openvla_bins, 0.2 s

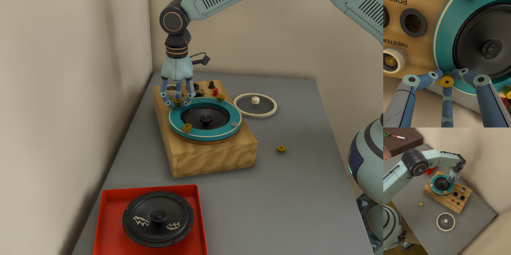R -40 -76 1074, -1 82 57, -7 57 -82, 19, tips 0 -18 147, 16 8 147, -15 9 147. Base. Camera 688, 1 -82 -58

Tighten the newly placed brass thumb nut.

128 128 128 128 200 179 7 128 129 127 125 127 126 131 127 126 128 128 128
